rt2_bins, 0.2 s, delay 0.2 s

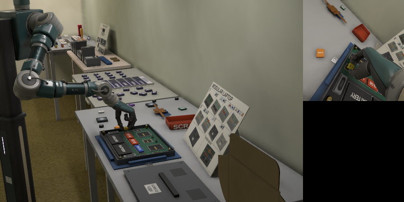R 187 -473 48, 0 0 -100, 85 -52 0, 18, tips 15 29 125, 24 62 125, 7 61 125, -10 42 58, -22 41 52. Base. Camera -1223 -1693 704, 77 58 -28, 59 -80 -4

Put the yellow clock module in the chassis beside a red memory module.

0 128 128 128 128 128 128 247 128 128 128 128 128 128 128 128 128 128 128 128 128 128 128 128 128 128
